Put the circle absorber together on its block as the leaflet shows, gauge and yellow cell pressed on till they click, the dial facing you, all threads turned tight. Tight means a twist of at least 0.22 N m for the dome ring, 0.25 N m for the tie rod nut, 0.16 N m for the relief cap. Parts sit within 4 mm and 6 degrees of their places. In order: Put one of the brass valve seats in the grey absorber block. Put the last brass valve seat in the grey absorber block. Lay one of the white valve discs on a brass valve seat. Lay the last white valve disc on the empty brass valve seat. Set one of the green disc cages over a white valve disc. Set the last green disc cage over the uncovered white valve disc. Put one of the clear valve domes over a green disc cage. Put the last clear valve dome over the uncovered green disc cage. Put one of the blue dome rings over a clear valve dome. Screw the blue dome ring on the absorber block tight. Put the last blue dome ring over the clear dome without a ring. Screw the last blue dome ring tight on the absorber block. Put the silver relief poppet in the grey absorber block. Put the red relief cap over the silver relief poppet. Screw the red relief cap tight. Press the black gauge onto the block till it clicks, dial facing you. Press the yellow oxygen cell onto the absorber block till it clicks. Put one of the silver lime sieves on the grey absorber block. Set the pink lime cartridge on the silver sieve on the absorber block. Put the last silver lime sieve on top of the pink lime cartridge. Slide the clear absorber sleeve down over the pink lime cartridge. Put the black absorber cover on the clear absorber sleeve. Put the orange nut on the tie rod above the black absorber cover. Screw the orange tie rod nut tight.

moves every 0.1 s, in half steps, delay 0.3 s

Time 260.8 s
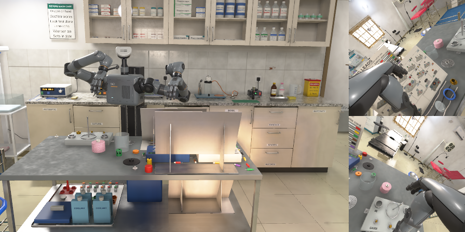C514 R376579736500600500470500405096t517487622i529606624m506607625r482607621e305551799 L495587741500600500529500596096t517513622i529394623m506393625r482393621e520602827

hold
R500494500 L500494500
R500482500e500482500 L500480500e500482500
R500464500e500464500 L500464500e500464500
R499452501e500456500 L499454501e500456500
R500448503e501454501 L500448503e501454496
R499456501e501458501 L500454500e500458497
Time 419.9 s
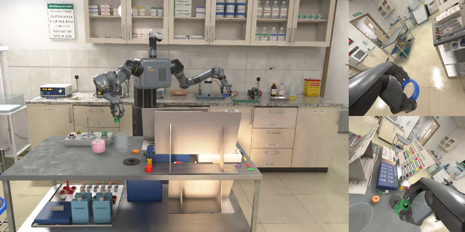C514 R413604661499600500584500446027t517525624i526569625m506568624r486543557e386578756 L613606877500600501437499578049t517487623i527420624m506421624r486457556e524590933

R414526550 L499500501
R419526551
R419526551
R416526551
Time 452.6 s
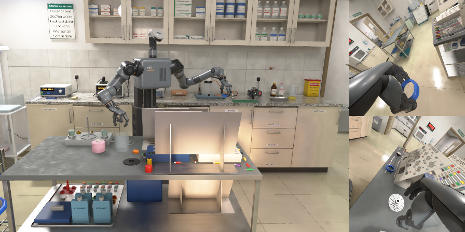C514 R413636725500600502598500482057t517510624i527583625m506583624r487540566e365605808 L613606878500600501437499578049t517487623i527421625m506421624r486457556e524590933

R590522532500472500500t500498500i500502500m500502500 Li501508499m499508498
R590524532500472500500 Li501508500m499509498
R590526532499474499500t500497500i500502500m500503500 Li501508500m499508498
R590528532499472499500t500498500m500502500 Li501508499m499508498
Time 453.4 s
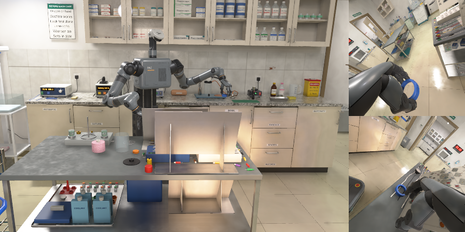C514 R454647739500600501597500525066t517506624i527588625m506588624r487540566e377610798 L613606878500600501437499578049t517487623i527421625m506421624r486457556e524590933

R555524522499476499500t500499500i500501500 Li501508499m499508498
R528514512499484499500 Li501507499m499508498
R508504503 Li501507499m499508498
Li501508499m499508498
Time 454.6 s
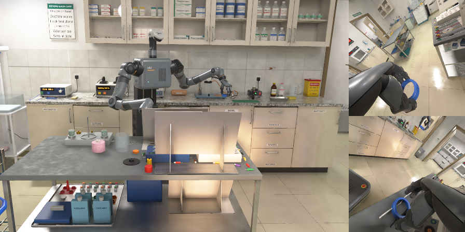C514 R470660745500600500588500547070t517504624i527590625m506590624r487540566e388612792 L613606878500600501437499578049t517487623i527421625m506421624r486457556e524590933

Li501507499m499508498
Rt500502500i500499500m500497500 Li501508499m499508498
Rt500504500i500497500m500495500 Li501508499m499508498
Rt500504500m500495500 Li501508500m499508498
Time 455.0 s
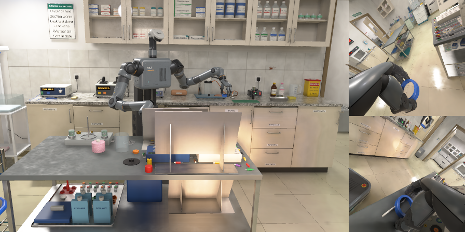C514 R470662745500600500588500547070t517504624i527590625m506590624r487540566e388613793 L613606878500600501437499578050t517487623i527420624m506421624r486457556e524590933

Rt500504500i500496500m500495500 Li501508500m499508498
Rt500504500i500496500m500495500 Li501508499m499508498
Rt500504500i500496500m500495500 Li501508499m499509498
Rt500504500i500496500m500495500 Li501508499m499508498
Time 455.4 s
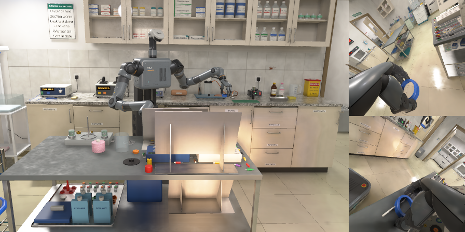C514 R470662745500600500588500547062t517508624i527586625m506584624r487540566e388613793 L613606878500600501437499578050t517487623i527420625m506421624r486457556e524590933

Rt500504500i500496500m500495500 Li501507499m499508498
Rt500499500i500496500m500501500 Li501507499m499508498
Ri500495500m500501500 Li501508499m499508498
Ri500495500 Li501508499m499508498
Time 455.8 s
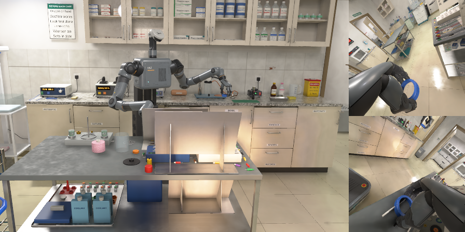C514 R470662745500600500588500547054t517511624i527581625m506580625r487540566e388613793 L613606878500600501437499578050t517487623i527420625m506421624r486457556e524590933

Rt500504500i500499500m500498500 Li501508499m499508498
Rt501512499i500498499m500495499r500500498 Li501508500m499508499
Rt501518498i500495499m500492498r500500497 Li501507500m499508499
Ri499493499 Li501508499m499509498
Rt501516498i499490499m500491498r500500497 Li501508499m499509498
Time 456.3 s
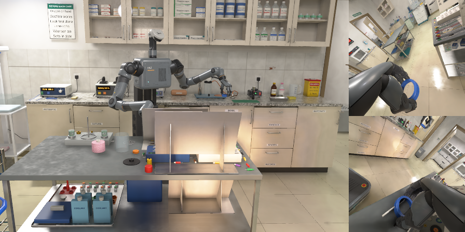C514 R470662745500600500588500547053t516510624i526579625m506580625r487540566e388613793 L613606878500600501437499578049t517487623i527421624m506421624r486457556e524590933

Rr500500497 Li501508499m499509498
Li501508499m499509498
Rr500500497 Li501508499m499509498
R500496500 L497504500i501508499m499509498
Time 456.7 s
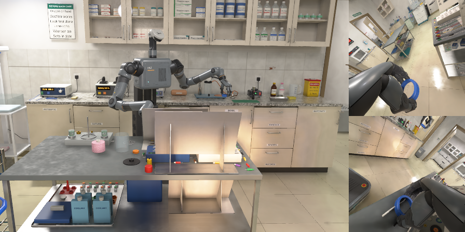C514 R470662745500600500588500547050t517512623i526579625m506579624r487540562e388613793 L613606878500600501437499578049t517487623i527420625m506421624r486457556e524590933

R500478500500504500500 L486526500i501508499m499509498
R499454499500510500500t501517498r500501498 L475554500i501508500m499509498
R497428500500518500500 L465570501i501508500m499509498
R496410501500526500500 L460578499i501508499m499509498
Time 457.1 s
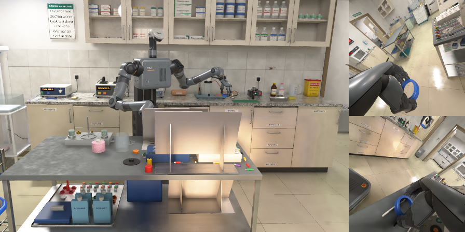C514 R470661745500600500589500546050t517512623i526578625m506579624r487540559e388612793 L612607877500600501437499578049t517487623i527420624m506421624r486457556e522591933

R496402501501528501500r500501499e496502507 L458582499i501508499m499509498
R497402500501526501500e503502503 L460582499i501508499m499509498
R500416500500524500500 L469570500i501508499m499509498
R500436500500518500500 L475552500i501508499m499509498
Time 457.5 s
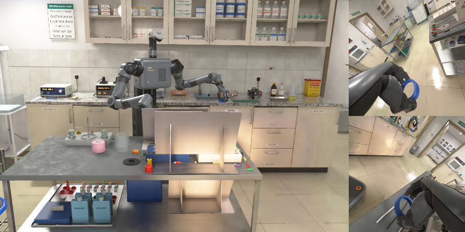C514 R470644745499600500595501532050t516512623i526578625m506579624r487541557e386612794 L605623877500600501437499578049t517487623i527420625m506421624r486457556e509596932

R500464500500510500500 L486528500i501508499m499509498
L494508500i501508499m499509498
Li501508499m499509498
Li501508499m499509498
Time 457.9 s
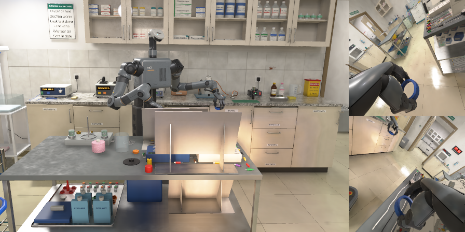C514 R470627745499600500599501516050t516512623i526578625m506579624r487542557e386612793 L598637878500600501437499578049t517487623i527420625m506421624r486457556e502598930

R500500500 Li501508500m499509498
Li501508500m499509498 B500500504
Li501508499m499509498 B500500511
Li501508499m499509498 B500500521
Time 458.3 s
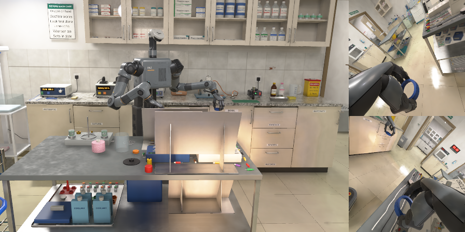C514 R470627745499600500599501516050t516512623i526578625m506579624r487542557e386612793 L598637877500600501437499578049t517487623i527420625m506421624r486457556e501598930

Li501508499m499509498 B500500530
L501500501i501508499m499509498 B500500537
R501500501 L500500503i501508499m499509498 B500500543
Li501508499m499509498 B500500550
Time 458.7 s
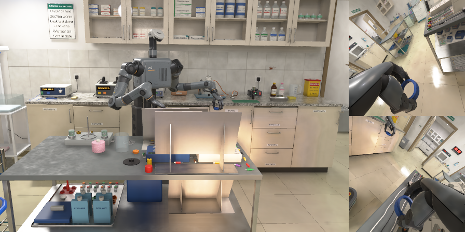C514 R476627746500600500598501521050t516512623i526578625m506579624r487542557e390612790 L597637886500600501433499574049t517487623i527420625m506421624r486457556e498598933

R501498501 Li501508499m499509498 B500500556
Rt503517498i499492499r500501499 Li501508499m499509498 B500500562
L500500503i501508499m499509498 B500500566
L500500503500498500500i501508500m499509498 B500500571
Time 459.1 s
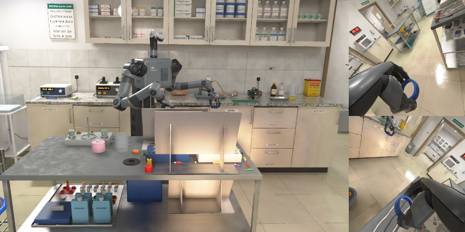C514 R493627752500600500594501535050t516512623i526578625m506579624r487542557e402612782 L592637908500600501423499563049t517487623i527420625m506421624r486457556e487598940

R500500500 Li501508500m499509498 B500500575
R500500500500498500500 Li501508499m499509498 B500500579
Li501508499m499509498 B500500581
R500500500 Li501508499m499509498 B500500582
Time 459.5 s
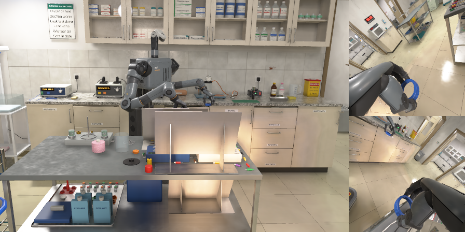C514 R516627764500600499584501555050t518512624i526578625m506578624r486543556e420612774 L579637938500600501411499545050t517487623i527420625m506421624r486457556e469598946

Li501508499m499509498 B500500582
R500500500 Li501508499m499509498 B500500582
Rt500517498 Li501508499m499509498 B500500580
Li501508499m499509498 B500500578
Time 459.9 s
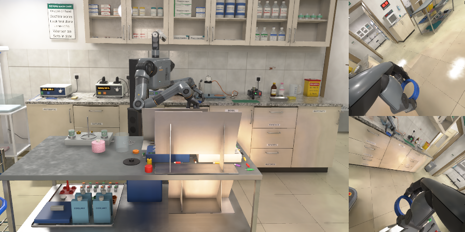C514 R539627784500600499567501574050t518512624i526578625m506578624r486543556e443612769 L556637967499600501402499521049t517487623i527420625m506421624r486457556e448598948

Li501508499m499509498 B500500576
Li501508499m499509498 B500500572
Li501508499m499509498 B500500567
Li501508500m499509498 B500500563
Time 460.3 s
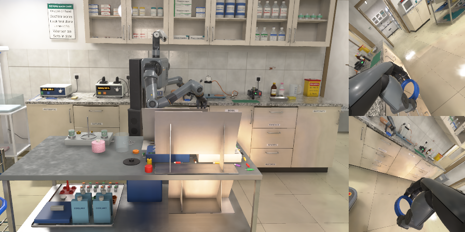C514 R555627808500600499547501588050t516512623i526578625m506579624r486543556e466612771 L528637990499600501400499497049t517487623i527420624m506421624r486457556e428598946

Li501508500m499509498 B500500556
Li501508499m499509498 B500500549
L501500499i501508499m499509498 B500500542
R500500497 Li501508499m499509498 B500500536
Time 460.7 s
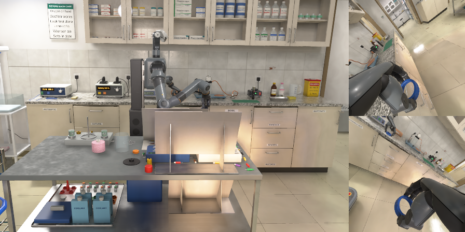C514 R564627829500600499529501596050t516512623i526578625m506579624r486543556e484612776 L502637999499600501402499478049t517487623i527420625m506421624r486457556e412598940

Li501508499m499509498 B500500528
L501498499i501508499m499509498 B500500520
R499500499500502500500 Li501508499m499509498 B500500512
R500500497 L501500499500502500500i501508499m499509498
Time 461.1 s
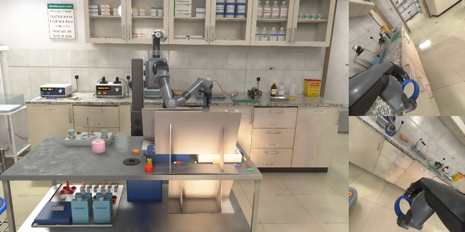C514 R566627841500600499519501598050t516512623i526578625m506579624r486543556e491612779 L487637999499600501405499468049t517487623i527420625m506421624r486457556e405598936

Li501508499m499509498
Li501508499m499509498
Li501508500m499509498
Li501508500m499509498
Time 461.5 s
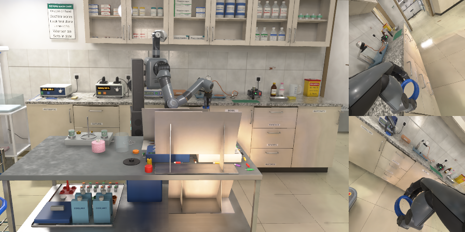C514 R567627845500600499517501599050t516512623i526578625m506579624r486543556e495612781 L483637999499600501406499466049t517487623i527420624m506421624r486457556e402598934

Li501508499m499509498
Li501508499m499509498
Li501508499m499509498
Li501508499m499509498
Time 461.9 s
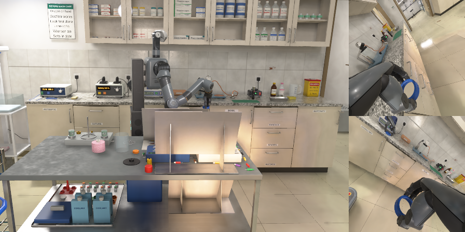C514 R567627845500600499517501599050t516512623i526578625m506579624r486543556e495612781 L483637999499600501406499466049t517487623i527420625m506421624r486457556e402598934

Li501508499m499509498
Li501508499m499509498 B499500500
Li501508499m499509498 B494500500
Li501508499m499509498 B485500500
Li501508499m499509498 B476500500
Rt502517498 Li501508500m499509498 B466500499
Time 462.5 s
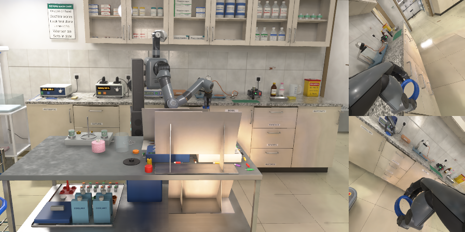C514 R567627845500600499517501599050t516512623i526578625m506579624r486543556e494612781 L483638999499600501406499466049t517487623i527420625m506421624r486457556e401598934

Li501508500m499509498 B457500499
Li501508499m499509498 B450500499
Li501508499m499509498 B444500498
Li501508499m499509498 B439500498
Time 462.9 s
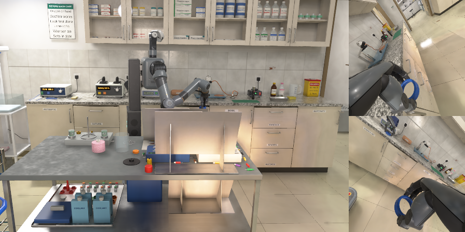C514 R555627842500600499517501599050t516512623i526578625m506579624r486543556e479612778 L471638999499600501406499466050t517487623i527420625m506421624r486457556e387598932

Li501508499m499509498 B436500498
Li501508499m499509498 B434500498
Li501508499m499509498 B433500498
Li501508499m499509498 B433500498
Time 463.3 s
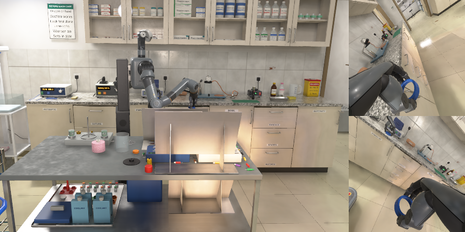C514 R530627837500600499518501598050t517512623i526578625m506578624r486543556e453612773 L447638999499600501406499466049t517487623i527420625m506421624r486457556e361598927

Li501508499m499509498 B437500498
Li501508499m499509498 B441500498
Li501508500m499509498 B445500499
Li501508500m499509498 B452500499
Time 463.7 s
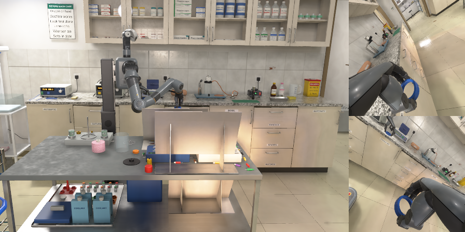C514 R500627831500600499518501598050t517512623i526578625m506578624r486543556e424612768 L418637996499600501406499467049t517487623i527420625m506421624r486457556e333598922

Li501508499m499509498 B460500499
Li501508499m499509498 B470500499
Li501508499m499509498 B479500500
Li501508499m499509498 B488500500
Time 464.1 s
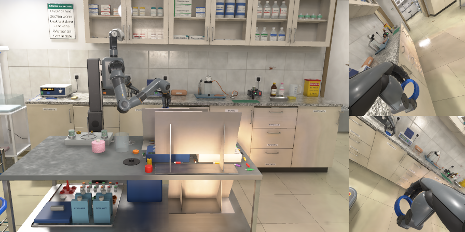C514 R477627826500600499519501598050t517512623i526578625m506578624r486543556e402612764 L396637992499600501406500467049t517487623i527420625m506421624r486457556e312598918

Li501508499m499509498
Li501508499m499509498
Li501508499m499509498
Li501508499m499509498
